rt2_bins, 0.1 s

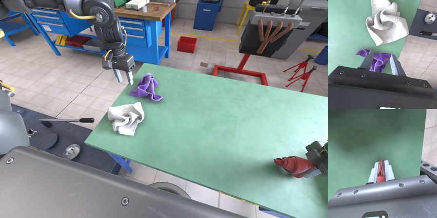R 366 -475 840, -21 1 -98, -98 6 21, 14. L 512 305 1001, 0 -1 -100, 10 99 -1, 46. Base. Head 15 52. Camera 123 20 1368, 59 16 -79, 26 -97 0

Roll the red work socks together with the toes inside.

0 128 128 126 128 128 128 227 128 128 128 129 128 130 148 128 128 128 128 128
